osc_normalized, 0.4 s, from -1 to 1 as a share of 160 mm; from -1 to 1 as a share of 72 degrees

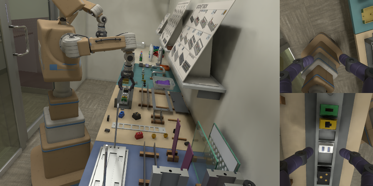R 415 -155 81, -1 -1 -100, -88 47 1, 47, tips 0 -32 146, 0 32 147. L 346 237 282, 0 0 -100, 71 -70 0, 45, tips 0 31 146, 0 -31 146. Base. Camera -169 -1300 627, 48 78 -40, 87 -48 12

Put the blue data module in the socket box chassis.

[-0.165, -0.347, 0.124, 0.053, 0.025, 0.209, 0.24, 0.000, 0.000, 0.000, 0.000, 0.000, 0.000, 0.000, -0.002, 0.000, 0.000, 0.000, 0.000, 0.28, 0.000, 0.000, 0.000, 0.000, 0.000, 0.000, 0.000, 0.000, 0.000]
